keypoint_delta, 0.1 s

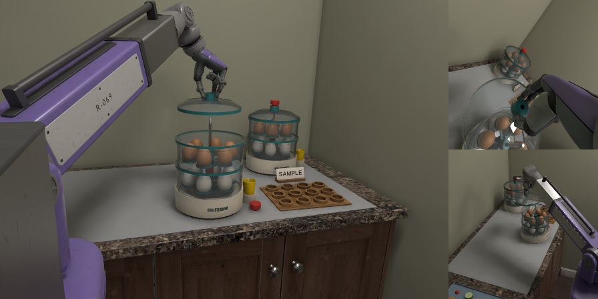R -40 115 1009, 0 100 1, 81 -1 59, 25, tips 15 26 121, 24 67 123, 6 67 123, -8 29 65, -17 31 57. Base. Camera 440, 1 27 96, 100 -3 0

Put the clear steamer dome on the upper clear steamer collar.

R505508451510499507486500490t502516495i499492498m499493498r500500499l501500501 B500500500
